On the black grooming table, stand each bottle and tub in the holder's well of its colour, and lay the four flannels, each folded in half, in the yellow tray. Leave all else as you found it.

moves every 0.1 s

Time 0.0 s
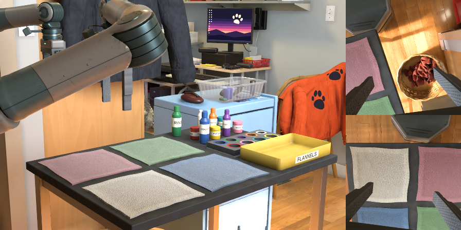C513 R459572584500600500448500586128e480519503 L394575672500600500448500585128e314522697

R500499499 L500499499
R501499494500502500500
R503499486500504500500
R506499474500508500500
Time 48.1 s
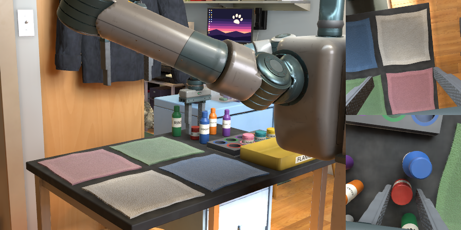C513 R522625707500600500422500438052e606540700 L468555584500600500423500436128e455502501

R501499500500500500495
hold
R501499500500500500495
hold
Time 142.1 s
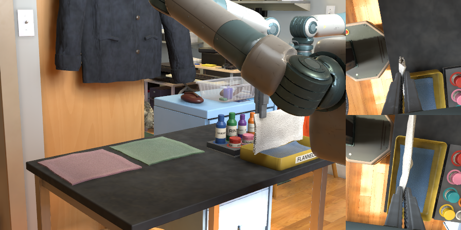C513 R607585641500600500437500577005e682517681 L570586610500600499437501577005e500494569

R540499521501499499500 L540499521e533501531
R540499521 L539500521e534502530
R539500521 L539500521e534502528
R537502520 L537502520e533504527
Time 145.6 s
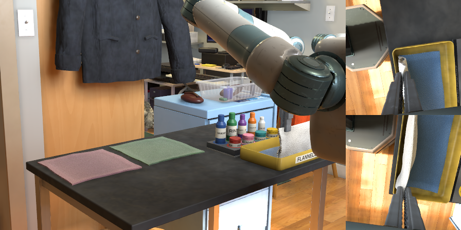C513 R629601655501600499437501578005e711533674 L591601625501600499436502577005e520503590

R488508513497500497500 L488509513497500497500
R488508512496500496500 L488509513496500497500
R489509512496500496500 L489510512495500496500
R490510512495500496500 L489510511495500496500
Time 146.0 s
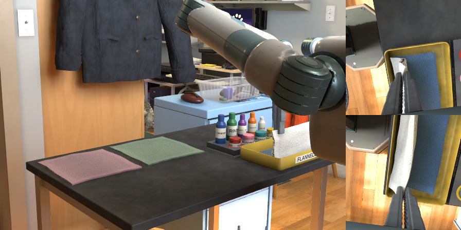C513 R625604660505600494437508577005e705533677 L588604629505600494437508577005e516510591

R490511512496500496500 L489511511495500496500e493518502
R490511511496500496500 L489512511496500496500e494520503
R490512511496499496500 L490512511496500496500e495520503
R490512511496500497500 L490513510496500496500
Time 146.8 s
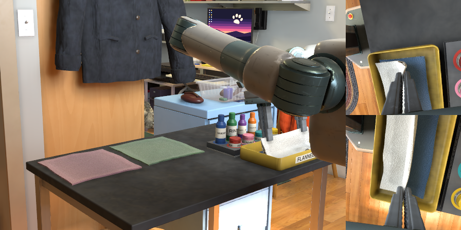C513 R618613668513598483438521576005e693535681 L581613638514598483438522575005e512523592

R491515509496500496500 L491515509496500497500
R491515509496500497500 L491515508496500497500
R491515509496500497500 L491515508496500496500
R492514509497500497500 L492515508496500496500
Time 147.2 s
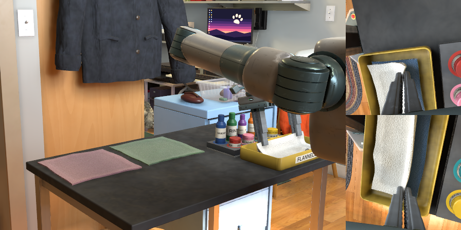C513 R615618672517596478439528574005e687538683 L578618641518596478439528574005e512530593

R493515508497500497500 L492515508496499497500
R494513507497500497500 L494513507497499497500
R495511505497500497500 L495511505497500498500
L497507502
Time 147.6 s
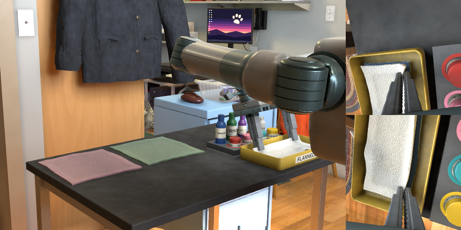C513 R613623675521594474440533573005e681540685 L575623644521594474440534572005e513537595

R498502500
R500500499
hold
hold
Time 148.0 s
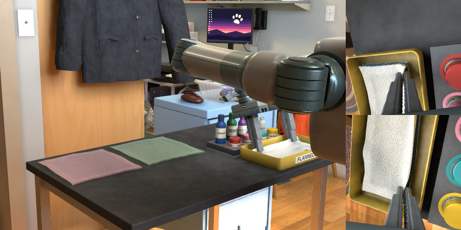C513 R612624675521594474441534573005e680541685 L575624644522594473440534572005e513538595

hold
R502495497500500501500 L501495497501500500500
R503490494501500501500 L503490494
R506484491502500502500 L505484492502500501500e499484498
R507480489503500502500 L507480490503500502500e498481497
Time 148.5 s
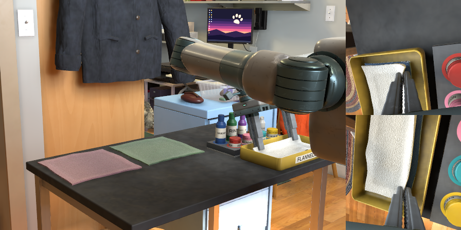C513 R613622674520595474440533573005e683540684 L576622643521594475440533573005e512536594

R508478489503499502500 L507477489503500503500e498479496
R508477488503500502500 L508477488503500503500e498481496
R509477488503500503500 L508477487503500502500e499479496
R509476487503500503500 L509477487503500502500
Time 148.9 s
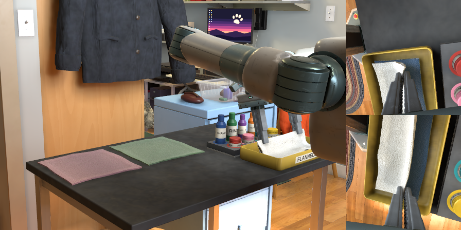C513 R616615670517596478439528574005e688537683 L579615640518596479439528574005e512528593

R510477487503500503500 L509477486503500502500
R510477486503500502500 L510477486503500503500
R511479485503500502500 L510478485503500503500
R511479485503500502500 L511479485503500502500
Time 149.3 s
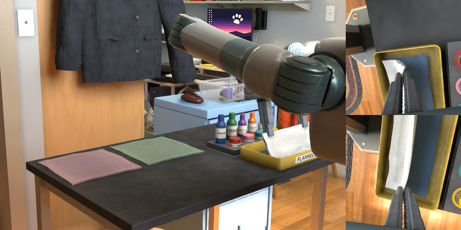C513 R619607666514597482438523575005e694534681 L582607636515597482438523575005e512520591

R512480484503500502500e515492494 L511480484503500502500
R512480484503500502500e516492494 L512481484503500502500
R512481484502500502500e515491493 L512481484502500503500
R513483484502500502500e516494493 L512483484502500502500
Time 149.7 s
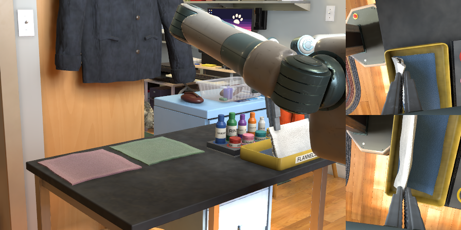C513 R623601661511598485438519576005e700531679 L586601631513598486437519576005e512513590

R513485484502500502500 L512485483502500502500
R512487484502500502500 L512487484502500502500
R512490484 L512490484
R512493485501500501500 L512492484501500501500
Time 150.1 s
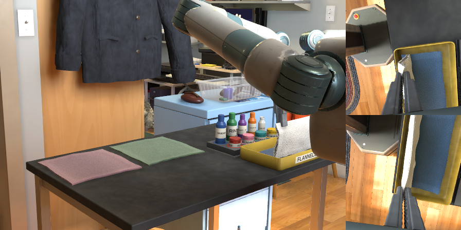C513 R628597656509599488437515576005e705530676 L590597626510599488437516576005e514508589

R511494486501500500500 L511495485501500501500e506490499
R509496488 L509496487
R506497491501500500500
L503498495
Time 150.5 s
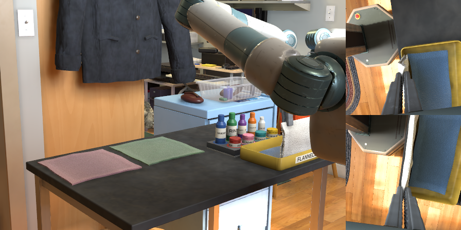C513 R631595652509599488437515576005e708530675 L593595622509599489437515576005e516505588

hold
hold
hold
hold
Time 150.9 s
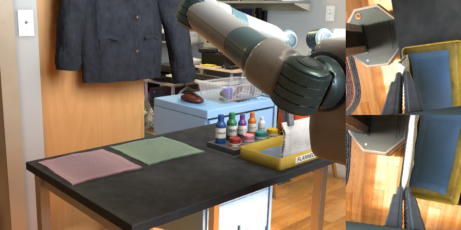C513 R631595652509599489437514577005e708530675 L594595621510599489437515576005e516505588

hold
L500499498501500500500
hold
hold
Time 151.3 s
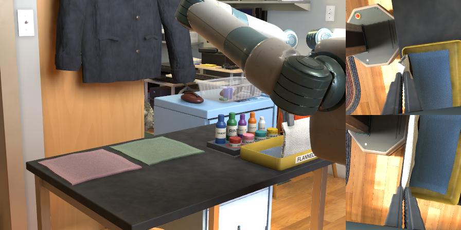C513 R631595652509599489437514576005e708530675 L594595621510599489437515576005e516504588

hold
hold
R498502502 L498503502
R495505505 L495506505500501501500
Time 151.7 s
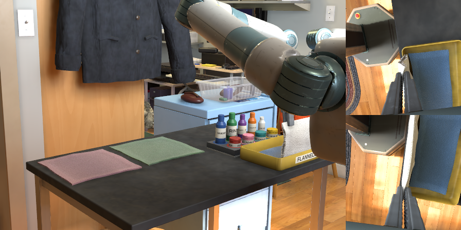C513 R631595652509599489437514577005e708530675 L594595621510599489437514576005e516505588

R493508507501500500500 L493509507
R492509508 L492509508
R492509508 L492509508501500501500
R491508509 L491508509
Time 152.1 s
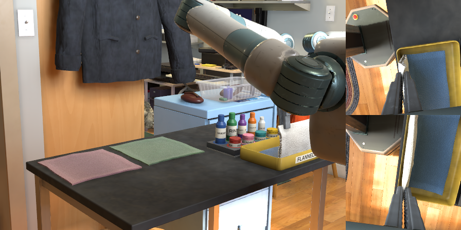C513 R628599655509599489437514577005e706531676 L591599624509599489437514577005e516507589

R491507509 L491508509
R490507510 L490508510
R490508510500499500500 L490509510500500500500
R490509511e489499504 L490509511
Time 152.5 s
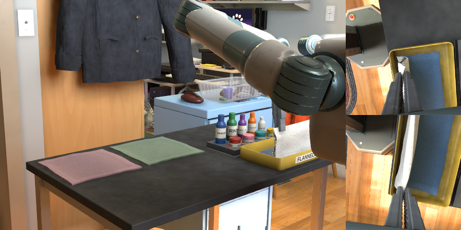C513 R625602659509599489437514576005e703532677 L588602628509599489437514577005e515510590

R490511511499500499500e487500505 L490510511499500499500
R490511511499500498500 L490512511
R490513511498500498500 L489513511498500498500
R490514511498500498500 L489514511498500498500
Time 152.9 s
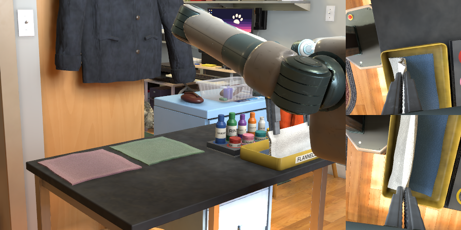C513 R622606663511599487437517576005e699533679 L585606632510599487438516576005e513515591

R490514511498500498500 L490515511497500497500
R490514511498500498500 L490515511497500497500e499517504
R490515510497500498500 L490515510497500497500e500519505
R490515510497500497500 L490515510497500498500e500518504
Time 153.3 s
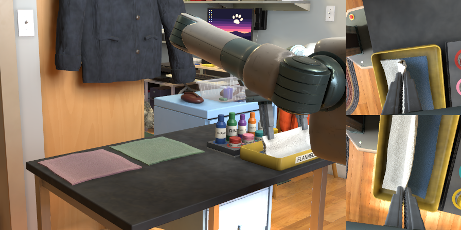C513 R618611667513598484438521575005e694535681 L581611637513598483438521576005e512521592

R490516510497500497500 L491516510497500498500
R490515511497500497500 L490516510497500497500
R491515510497500497500 L490515510497500497500
R491515510497500497500 L491515510497500497500
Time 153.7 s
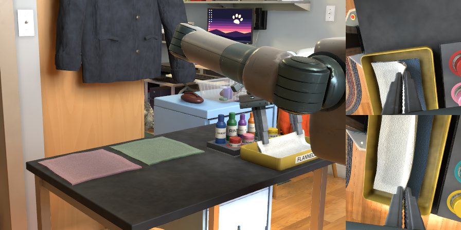C513 R616616671517597480438526574005e687537683 L578616640516597480439526575005e512528593

R491515510497500497500 L491515510497500497500
R491515509497500497500 L492515509497500497500
R492513508497500498500 L493514508497500497500
R494511505497500498500 L494512505497500498500
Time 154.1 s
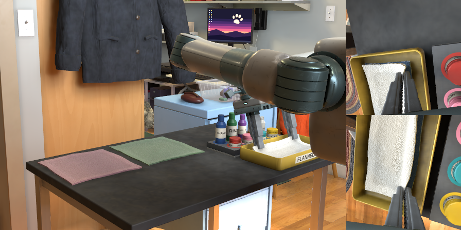C513 R612622675520595475440532573005e681540685 L575622644520595476440531574005e513535594

R497507503 L496507503
L498503501
hold
hold
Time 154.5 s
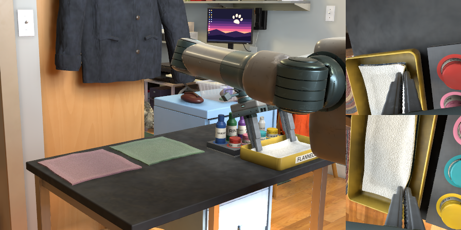C513 R612624676521594474440534573005e680541685 L574624645521594474440533573004e513538595

hold
L500499498500500499500
R500499499500500499514 L500499498500500499514
hold
hold
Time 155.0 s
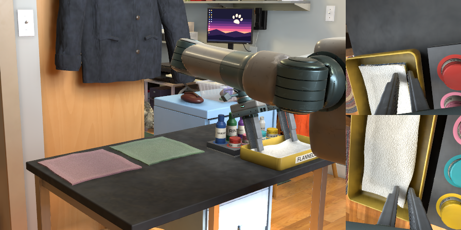C513 R611624676522594474440534573019e679541685 L574624645521594474441534573018e513538595

L500499499
hold
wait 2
R498492501 L498492501
R496485503500500501503 L497485503500500501503e504490501
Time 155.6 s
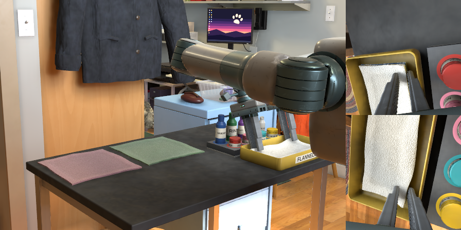C513 R611623676522594474440534573019e679541685 L574623645522594474441534573020e513538595

R495476504501500502500e497489500 L495477504501500501500
R495471502503500503508e502486499 L495472503502500503508
R496467500506500505500e510482497 L497468500506500505500
R498466496509500507508 L498466496509500507508
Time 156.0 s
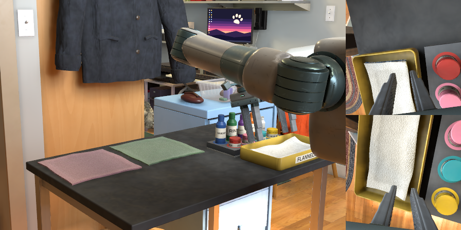C513 R610614677518596478439529574038e680536685 L573614647518596478439529574038e513530594

R499465495511500509500 L499465494511500509500
R499464494512500509508 L499464494511500509508
R499465494512500510500 L500464494511500510500
R499465494511500509504 L499465494511500509504e503458489
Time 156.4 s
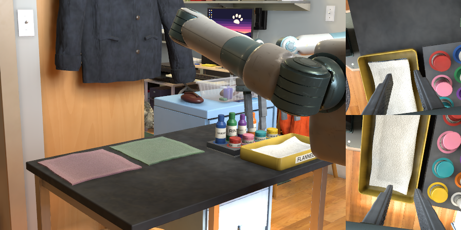C513 R609602676507599491437511577050e688531682 L572602645507599491437512577050e512517590

R500470494509500508500 L499469494510500508500
R499475495507500506500 L499475495508500506500
R499484497505500504500 L499485497505500504500
R499492498 L500492498
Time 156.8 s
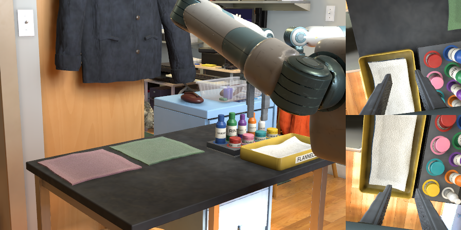C513 R609595674500600500436500577050e693528680 L572595644500600500437500577049e513506587

hold
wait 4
R500499498
hold
hold
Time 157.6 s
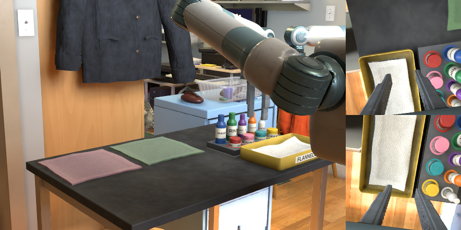C513 R609595674500600500436500577050e694527680 L572595644500600500437500577049e513505587

R493499494 L492499495
R484499489 L483500490
R471499482 L470500483
R461499477500501500503 L459500477500500500503e468499475
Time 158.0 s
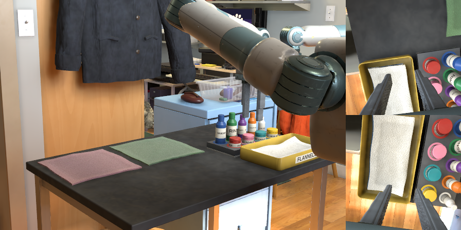C513 R603595671500600500436500577050e689527682 L566595641500600500437500577052e509505584

R453499472 L452500472e463499468
R449500470500501500504e441490507 L448500470500501500500e460500463
R447500469e437490505 L446500469e460502460
R446500468500501500505e436492502 L445500469e461503458
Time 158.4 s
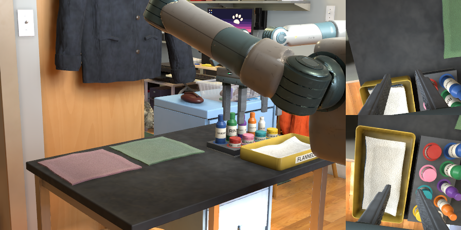C513 R586595661501600500437500578055e670523684 L548595631500600500437500578052e496504572

R445500468e436494499 L444500469e462504456
R445500469e436496496 L444500469500501500503e464506455
R444501473e437498493 L442501473e467508456
R442503478500501501500e438501491 L441503479e472511460
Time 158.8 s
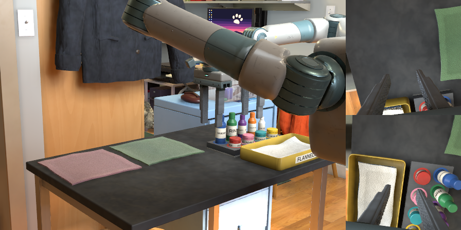C513 R567595652501600500438500578055e648521684 L529595622500600500438500578055e483506556

R441506489e442504489 L440506490
R441508500 L440508501
R443510514 L443511513
R446512524 L445512523
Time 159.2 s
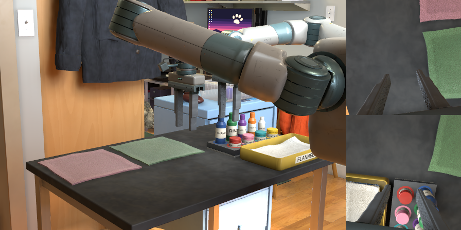C513 R547598653501600500438501579055e629522680 L509599623501600500438500579055e476511547

R448514531 L448513530e500520513
R450514535 L450514534e504519520
R451514536 L451514535
R452514537 L451514535
